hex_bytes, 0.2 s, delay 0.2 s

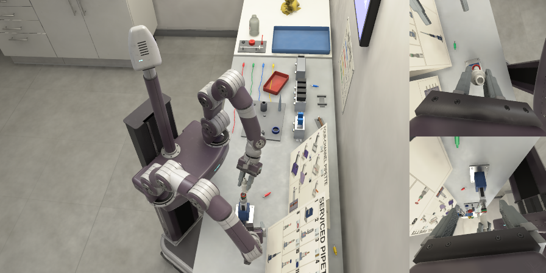R 33 1481 741, 0 66 75, -100 1 0, 94. L 28 1445 920, -26 88 -39, -83 0 56, 30. Base. Camera 1707, -8 76 64, 99 10 0

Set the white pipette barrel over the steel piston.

8008008008008008000008297FA821800800800BE6800800800
